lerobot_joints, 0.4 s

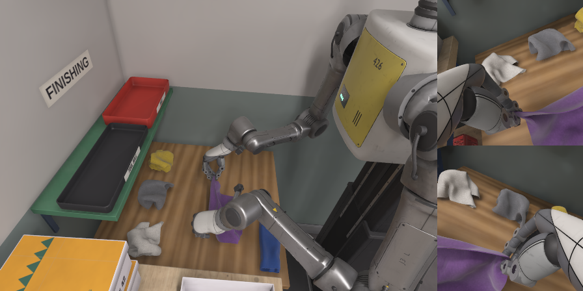R joints -2 12 -36 111 -3 -70 48, 476 -89 126, -8 26 -96, 99 -5 -10, 0, tips 18 45 132, 24 60 134, 6 60 134, -11 56 131. L joints 0 23 -39 114 3 -67 54, 475 135 126, -8 -26 -96, -99 -5 10, 0, tips 18 -46 135, 27 -54 136, 6 -50 135, -11 -52 131. Torso joints 937. Base. Camera 437 574 885, 3 -75 -66, -100 -8 4
{"right_j1.pos": -1.7, "right_j2.pos": 12.2, "right_j3.pos": -36.3, "right_j4.pos": 111.0, "right_j5.pos": -2.9, "right_j6.pos": -70.2, "right_j7.pos": 47.7, "right_grip.pos": 0, "right_thumb_x.pos": 17.8, "right_thumb_y.pos": 45.0, "right_thumb_z.pos": 132.3, "right_index_x.pos": 24.0, "right_index_y.pos": 60.4, "right_index_z.pos": 134.5, "right_middle_x.pos": 6.0, "right_middle_y.pos": 60.1, "right_middle_z.pos": 134.2, "right_ring_x.pos": -11.1, "right_ring_y.pos": 56.4, "right_ring_z.pos": 131.3, "left_j1.pos": -0.1, "left_j2.pos": 23.4, "left_j3.pos": -38.9, "left_j4.pos": 113.8, "left_j5.pos": 2.9, "left_j6.pos": -67.4, "left_j7.pos": 54.1, "left_grip.pos": 0, "left_thumb_x.pos": 17.8, "left_thumb_y.pos": -46.1, "left_thumb_z.pos": 134.6, "left_index_x.pos": 26.8, "left_index_y.pos": -53.6, "left_index_z.pos": 135.6, "left_middle_x.pos": 6.4, "left_middle_y.pos": -50.5, "left_middle_z.pos": 135.3, "left_ring_x.pos": -11.0, "left_ring_y.pos": -51.7, "left_ring_z.pos": 131.4, "t1.pos": 937.3, "forward.pos": 0.0, "left.pos": 0.0, "turn_left.pos": 0.0}

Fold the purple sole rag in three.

{"right_j1.pos": 1.6, "right_j2.pos": 12.2, "right_j3.pos": -35.9, "right_j4.pos": 105.0, "right_j5.pos": -1.3, "right_j6.pos": -66.8, "right_j7.pos": 48.4, "right_grip.pos": 0, "right_thumb_x.pos": 17.9, "right_thumb_y.pos": 55.4, "right_thumb_z.pos": 128.3, "right_index_x.pos": 22.9, "right_index_y.pos": 52.4, "right_index_z.pos": 131.5, "right_middle_x.pos": 6.7, "right_middle_y.pos": 57.7, "right_middle_z.pos": 132.9, "right_ring_x.pos": -11.1, "right_ring_y.pos": 57.2, "right_ring_z.pos": 131.3, "left_j1.pos": 2.7, "left_j2.pos": 22.4, "left_j3.pos": -38.3, "left_j4.pos": 107.7, "left_j5.pos": 4.3, "left_j6.pos": -64.1, "left_j7.pos": 53.4, "left_grip.pos": 0, "left_thumb_x.pos": 19.8, "left_thumb_y.pos": -65.2, "left_thumb_z.pos": 126.8, "left_index_x.pos": 22.5, "left_index_y.pos": -42.2, "left_index_z.pos": 130.8, "left_middle_x.pos": 6.0, "left_middle_y.pos": -45.9, "left_middle_z.pos": 132.8, "left_ring_x.pos": -11.0, "left_ring_y.pos": -51.7, "left_ring_z.pos": 131.4, "t1.pos": 937.8, "forward.pos": 0.0, "left.pos": 0.0, "turn_left.pos": 0.0}
